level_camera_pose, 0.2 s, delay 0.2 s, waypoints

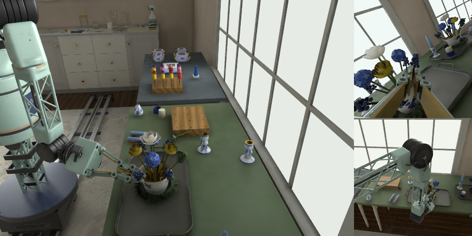R -144 580 669, 93 14 -33, -34 62 -71, 4. Base. Camera 689, -1 48 88, 100 3 0
R464645417593514467466562429004 B500500500

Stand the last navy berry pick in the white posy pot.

R464646418593514466465562430017
